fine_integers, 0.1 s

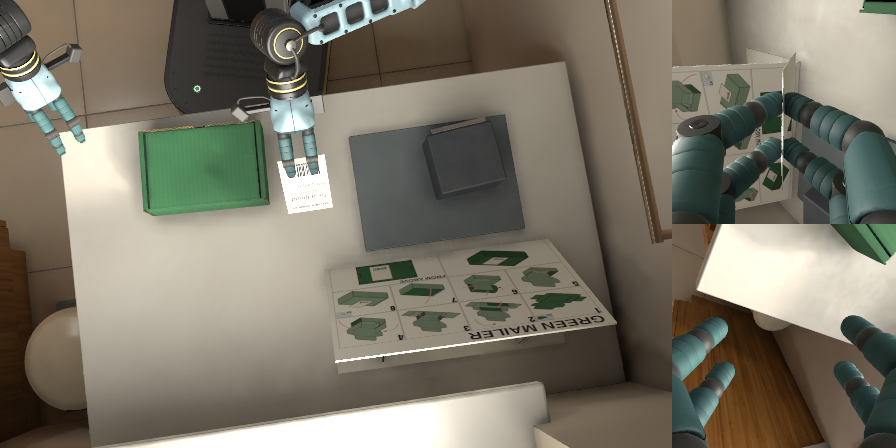R 433 -183 970, 41 8 -91, 62 71 35, 75, tips 18 -45 131, 19 46 131, -19 46 131, -19 -46 131. L 466 232 996, 70 19 -68, -66 -17 -73, 0, tips 19 5 130, 19 -7 130, -19 -7 130, -19 4 130. Base. Camera 685 307 2134, -12 -1 -99, -10 99 0
43261,-18346,96980,10276,25590,3345,7463,1808,-4521,13099,1857,4561,13074,-1857,4554,13112,-1857,-4574,13122,46565,23167,99644,-19102,14782,-6300,0,1877,506,12977,1857,-668,12984,-1857,-711,13019,-1857,449,12982,0,0,0

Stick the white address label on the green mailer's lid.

43220,-18352,96983,10271,25587,3365,7494,1812,-4540,13098,1857,4570,13066,-1857,4587,13091,-1857,-4607,13120,46254,16351,99196,-18945,14997,-6559,0,1876,-100,12706,1857,537,12383,-1857,676,12334,-1857,-722,12372,13,-14,-2
